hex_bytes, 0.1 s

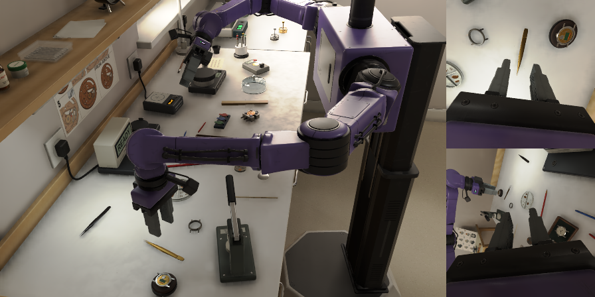R -131 558 1133, -30 50 -81, -39 71 58, 30. L -168 682 667, 0 100 0, -51 0 -86, 36. Base. Camera 1674, -2 58 81, 100 4 0

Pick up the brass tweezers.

800800800800800800AEC8058058A37FB7F48089E7800800800
